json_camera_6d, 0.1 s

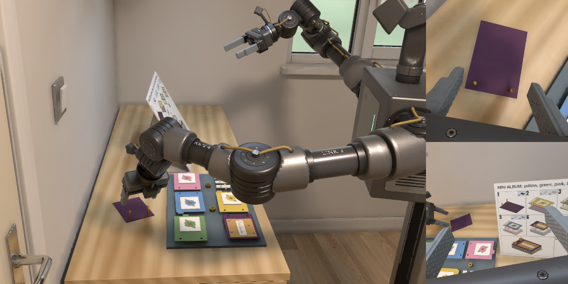R 69 -306 1443, -89 45 -10, -29 -38 88, 110. L -206 154 1200, -32 57 75, 86 -16 49, 78. Base. Camera 1483, 4 -93 -37
{"right": {"position": [0.069, -0.306, 1.443], "rotation": [-0.355, -0.807, -0.471, -0.294, -0.382, 0.876], "gripper": 0.110}, "left": {"position": [-0.206, 0.154, 1.200], "rotation": [-0.399, -0.805, 0.439, 0.858, -0.160, 0.487], "gripper": 0.078}, "base": [0.000, 0.000, 0.000]}

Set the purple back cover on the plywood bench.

{"right": {"position": [0.069, -0.306, 1.443], "rotation": [-0.355, -0.807, -0.472, -0.294, -0.382, 0.876], "gripper": 0.110}, "left": {"position": [-0.207, 0.171, 1.208], "rotation": [-0.398, -0.806, 0.438, 0.858, -0.159, 0.488], "gripper": 0.078}, "base": [0.000, 0.000, 0.000]}
